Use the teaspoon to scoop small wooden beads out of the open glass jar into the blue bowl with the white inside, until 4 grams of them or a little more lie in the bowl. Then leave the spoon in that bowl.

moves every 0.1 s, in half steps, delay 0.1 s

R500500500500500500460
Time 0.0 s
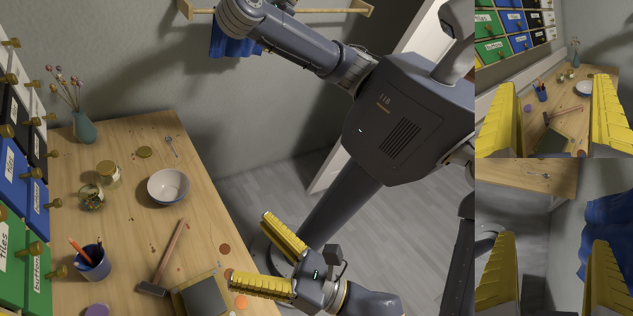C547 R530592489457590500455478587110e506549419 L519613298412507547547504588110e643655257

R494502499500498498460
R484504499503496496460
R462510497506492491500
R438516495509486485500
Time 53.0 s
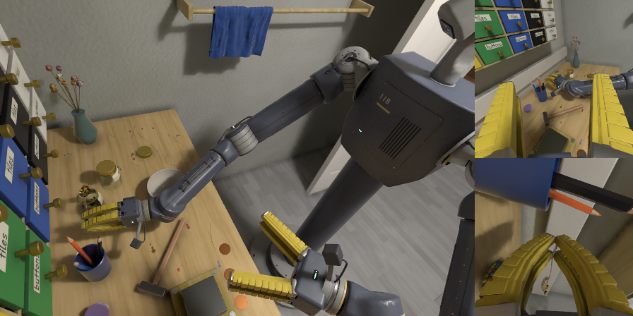C547 R413676333405504468501401484000e524654416 L519613298412507547547504588110e643655257

R511508508513504506500
R522510516515512507500e506512511
R534510524511520504500
R545506534506528501500
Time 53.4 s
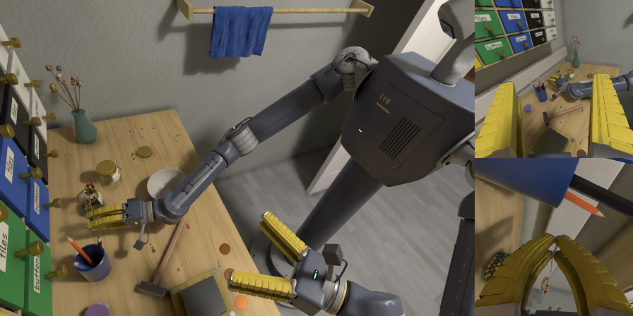C547 R416677335404502474504403476000e524655417 L519613298412507547547504588110e643655257

R556502540502532500500
R560500541496534499500
R566500540492536499500
R569502537488536498500
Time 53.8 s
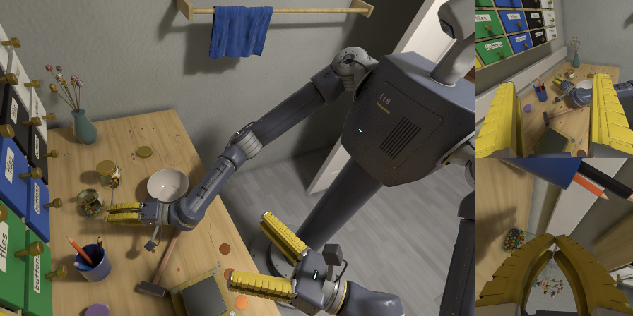C547 R428678343400504495498403475000e530662419 L519613298412507547547504588110e643655257

R571502533486534498500e537530486
R567502532484532497500
R563500532482530497500
R556502528476524496500
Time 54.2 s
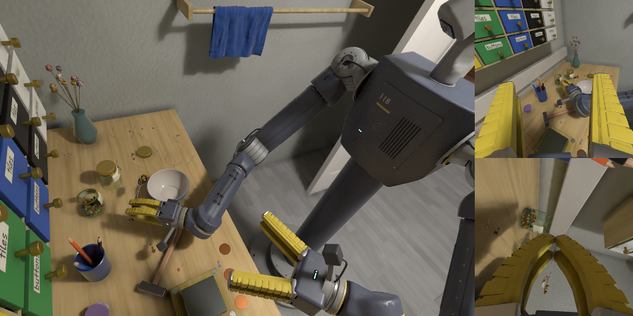C547 R442678350402507516490401486000e538669418 L519613298412507547547504588110e643655257

R547500523470520497500
R535498518466514496500
R525498517462510497500
R517496517460508497500e508510514
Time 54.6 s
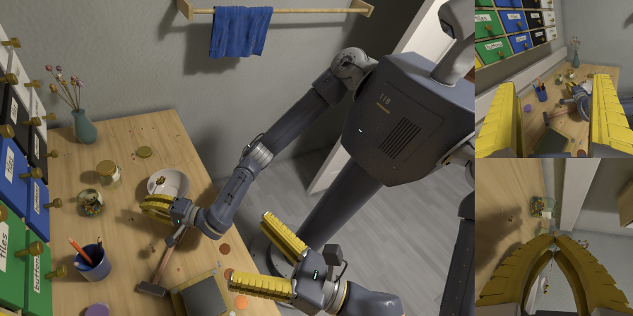C547 R451678354404515525487401509000e544674417 L519613298412507547547504588110e643655257

R511496518460508497500e503506515
R505494519462508495500
R500492522462510495500
R493490525460510497500
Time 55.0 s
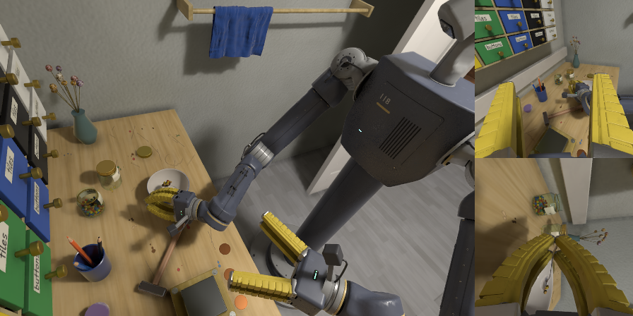C547 R453677358406525525485408537000e545676420 L519613298412507547547504588110e643655257

R493490525460510497500
R491488527462510497500
R493484529462510497500
R492482531462512497500
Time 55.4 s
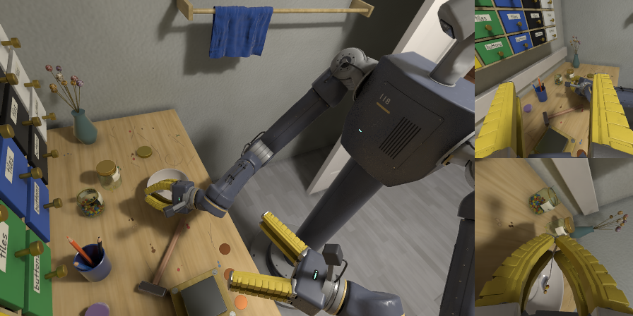C547 R451675363409534523487422562000e546676423 L519613298412507547547504588110e643655257

R492482531464512498500e495500517
R493484525468510498500
R494488523474508499500
R497494516484506499500
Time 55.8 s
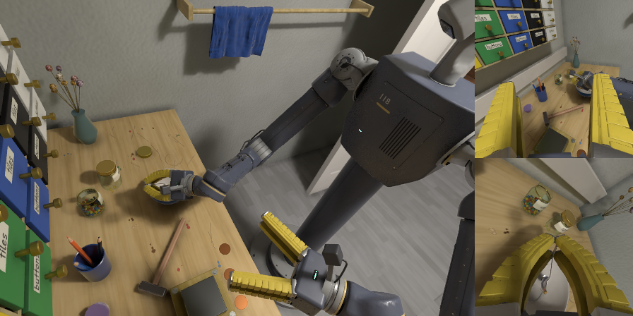C547 R450672369411541520491440580000e545677426 L519613298412507547547504588110e643655257

R498496510492504499500
R500500502496502499500
R500500500
hold
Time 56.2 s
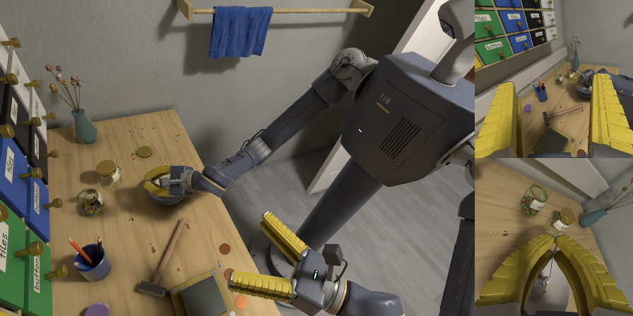C547 R449671371412543520493446584000e545677427 L519613298412507547547504588110e643655257

hold
hold
hold
hold
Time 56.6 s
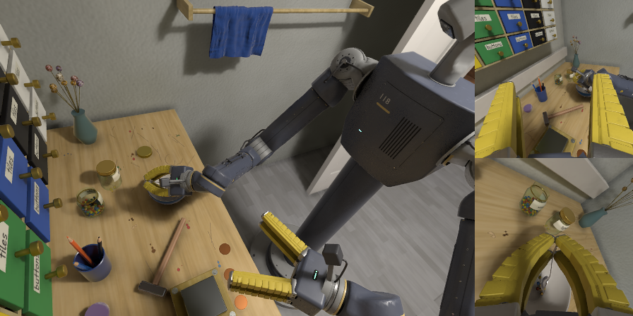C547 R449671371412542520493445583000e545677427 L519613298412507547547504588110e643655257

hold
R500498500
R495488495
R490474490500500502500
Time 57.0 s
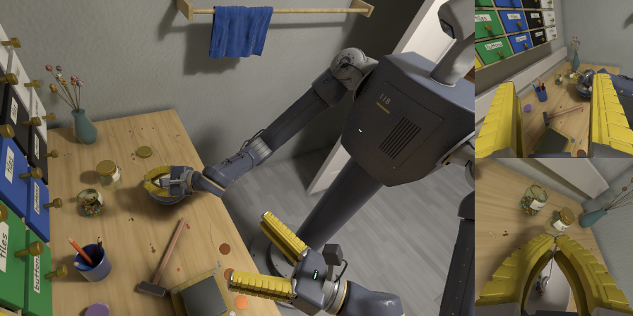C547 R449671371412542520493445583000e545677427 L519613298412507547547504588110e643655257

R479450480501500504500
R467430470501498508500
R452428461500492510500
R438438459500484512500e453458490
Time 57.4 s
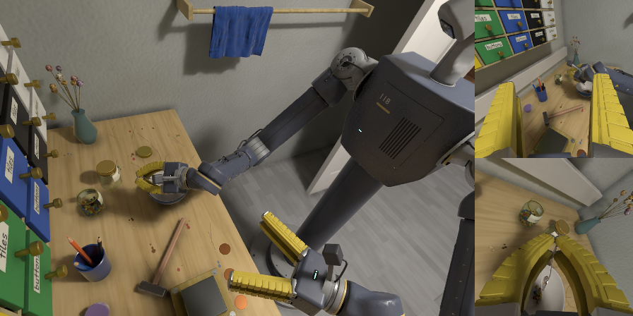C547 R444660366410539519494445583000e541673422 L519613298412507547547504588110e643655257

R428452457500478514500e451458503
R423458456500474514500
R420468457498474514500
R418476461497474516500
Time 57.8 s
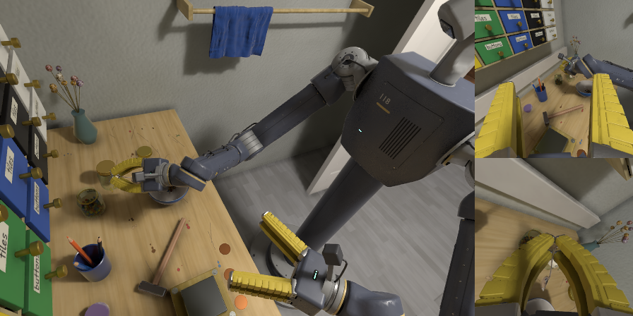C547 R430650357405530506487444582000e532664420 L519613298412507547547504588110e643655257

R417486465495476515500
R418494469493476517500
R421498474491478515500
R429506479490480512500
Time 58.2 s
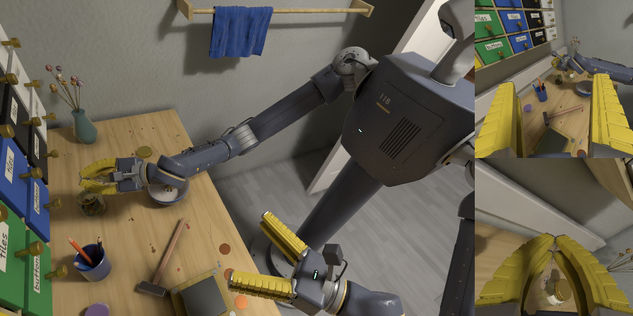C547 R413647350402520491481445581000e525657419 L519613298412507547547504588110e643655257

R445522492481486507500
R464540508471492501500
R480554521466496496500e510516512
R490560523465498494500e514522511
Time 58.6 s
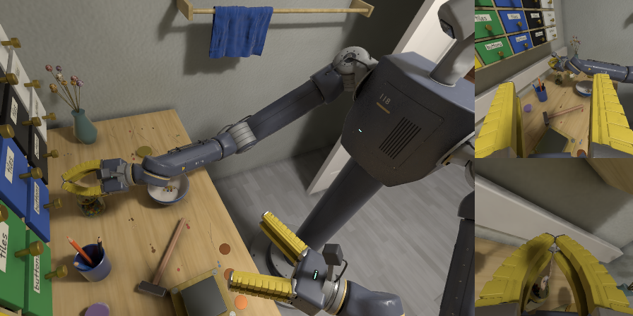C547 R402652350403514480476457587000e523654418 L519613298412507547547504588110e643655257

R495554517471500493500e515520505
R500550510481502495500e515516497
R499538504490502498500e512510492
R500534502
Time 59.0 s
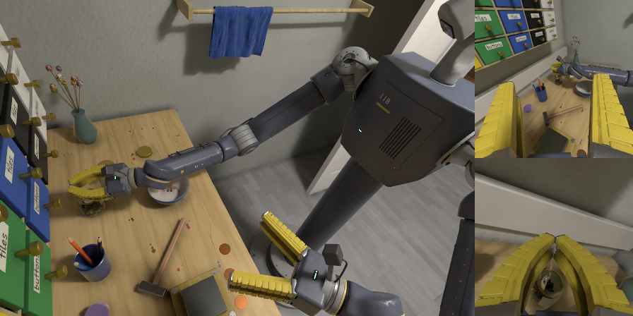C547 R401663353403514478475475593000e526658419 L519613298412507547547504588110e643655257

R500530500
R502528502502500498500
R499526506504500499500
R499522508508500501500
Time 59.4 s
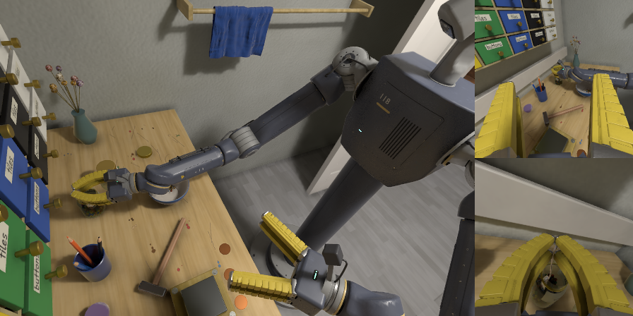C547 R401669353403514478475474593000e527659418 L519613298412507547547504588110e643655257

R496516509509498504500
R498510510513498504500
R497504508519500505500
R500502500523500506500
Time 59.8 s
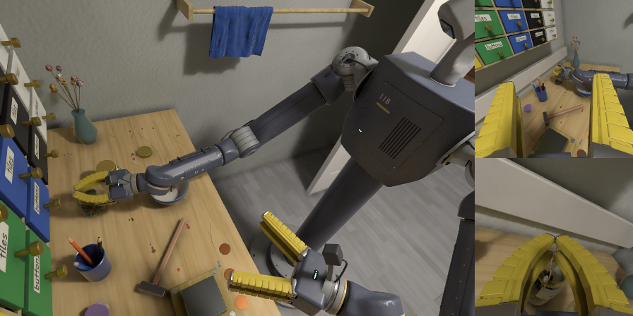C547 R401672355403514478475466591000e527659419 L519613298412507547547504588110e643655257

R501500492527496507500
R506500487529494507500
R504498487525494507500
R504500489517496505500
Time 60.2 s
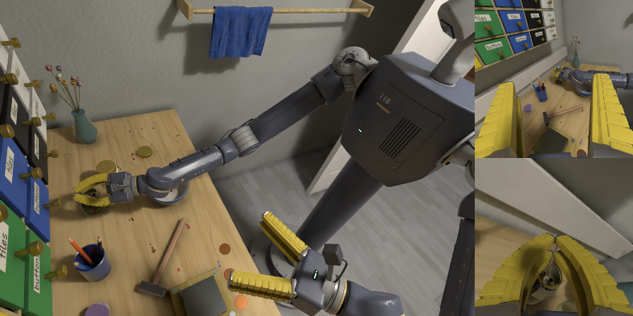C547 R402672353403513479475449582000e527659419 L519613298412507547547504588110e643655257

hold
hold
hold
hold
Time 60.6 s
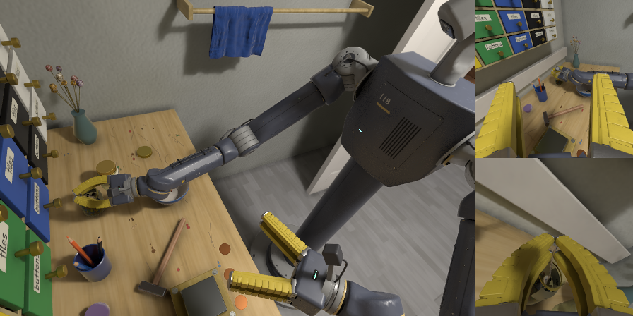C547 R402672352403512478475444579000e526658419 L519613298412507547547504588110e643655257

hold
hold
hold
hold
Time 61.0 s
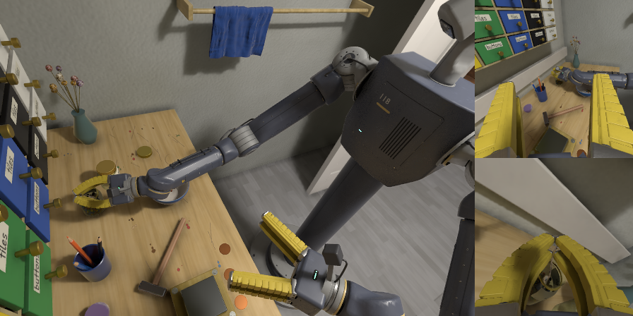C547 R402672352403512478475444579000e526658419 L519613298412507547547504588110e643655257

hold
hold
hold
hold
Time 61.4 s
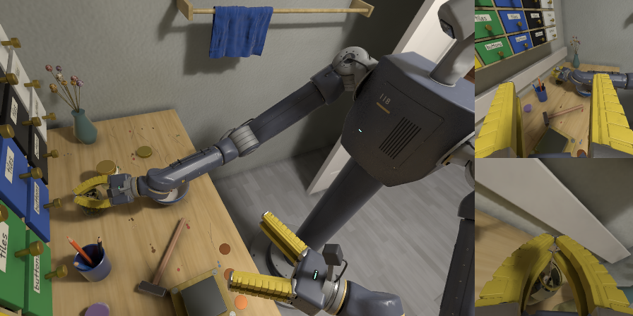C547 R402672352403512478475444579000e526658419 L519613298412507547547504588110e643655257

hold
hold
hold
hold
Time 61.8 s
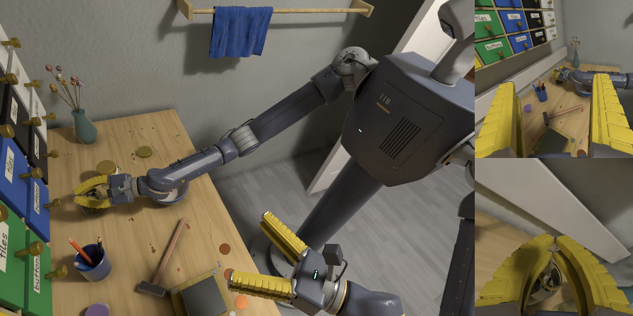C547 R402672352403512478475444579000e526658419 L519613298412507547547504588110e643655257

hold
hold
hold
hold
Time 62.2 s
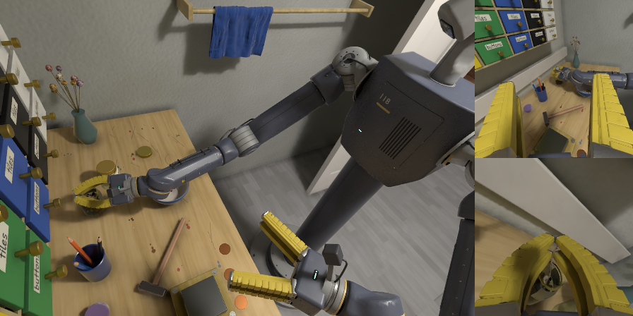C547 R402672352403512478475444579000e526658419 L519613298412507547547504588110e643655257

hold
hold
hold
hold
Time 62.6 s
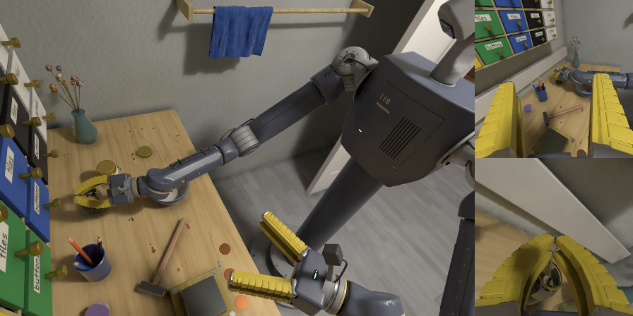C547 R402672352403512478475444579000e526658419 L519613298412507547547504588110e643655257

hold
R502500498504496501500
R505500497508492501500
R507502495513486504500
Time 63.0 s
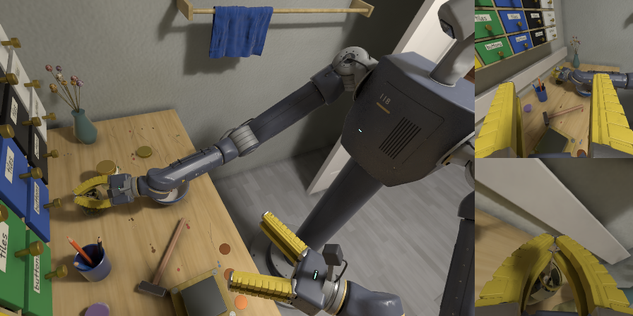C547 R402672352404513477474443578000e526658419 L519613298412507547547504588110e643655257

R510502490519484507500
R511502484525486508500
R512500480529492509500
R510498479523498508500
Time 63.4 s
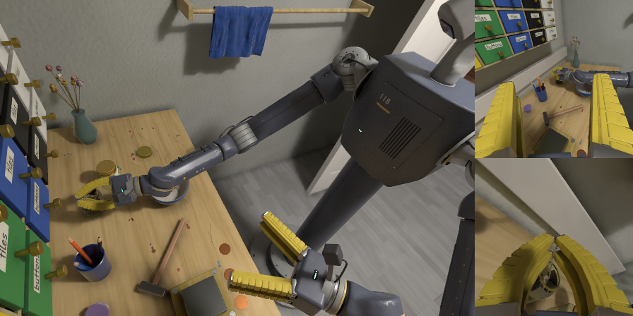C547 R404672350405512469470431566000e526659423 L519613298412507547547504588110e643655257

R507500485515500507500
R501500492508500503500
R500500500
hold
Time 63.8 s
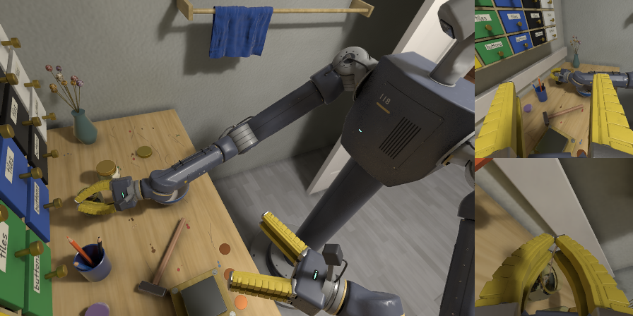C547 R405672347405511470473424559000e525658422 L519613298412507547547504588110e643655257

hold
hold
hold
hold
